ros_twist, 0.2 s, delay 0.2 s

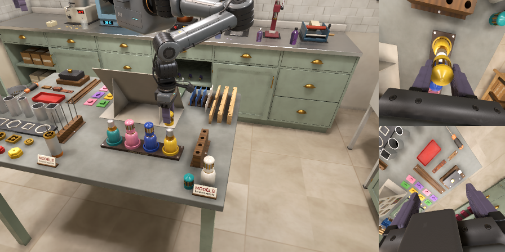R 425 -459 493, 0 0 -100, 0 -100 0, 94. L 254 479 193, 0 0 -100, 84 54 0, 38. Base. Camera 768 1131 751, -56 -58 -59, -72 69 0

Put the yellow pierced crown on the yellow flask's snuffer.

right_twist: {linear: {x: 0.000, y: 0.000, z: 0.000}, angular: {x: 0.00, y: 0.00, z: 0.00}}
right_gripper: {position: 0.094}
left_twist: {linear: {x: -0.001, y: 0.001, z: -0.137}, angular: {x: 0.00, y: 0.00, z: 0.00}}
left_gripper: {position: 0.035}
cmd_vel: {linear: {x: 0.000, y: 0.000}, angular: {z: 0.00}}
